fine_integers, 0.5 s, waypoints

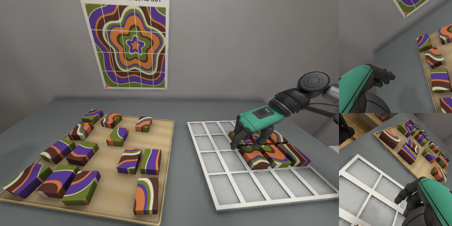R 404 -307 86, 0 0 -100, 10 100 0, 38, tips 15 10 124, 15 83 125, 6 43 72, -10 41 62, -22 40 55. L 443 385 226, 0 0 -100, -100 -1 0, 96, tips 15 12 123, 21 -106 124, 4 -106 125, -13 -107 122, -28 -104 102. Base. Head -10 23. Camera 180 -16 388, 81 -16 -56, -17 -98 3
40358,-30750,8622,-1559,-31363,68,3755,1508,1016,12426,1454,8267,12525,621,4274,7156,-986,4092,6213,-2194,3988,5537,44325,38486,22580,22310,-22106,25,9600,1509,1201,12308,2108,-10566,12423,399,-10620,12530,-1252,-10690,12154,-2813,-10437,10222,0,0,0,-1743,3998

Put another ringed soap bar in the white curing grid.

42691,-12124,8958,-3057,-31314,-64,3778,1503,1036,12427,1455,8248,12528,620,4368,7434,-984,4093,6562,-2168,3964,5893,44362,38518,22547,22305,-22102,26,9600,1509,1201,12308,2108,-10566,12423,399,-10620,12530,-1252,-10690,12154,-2813,-10438,10222,6,-11,-2,-1750,3996
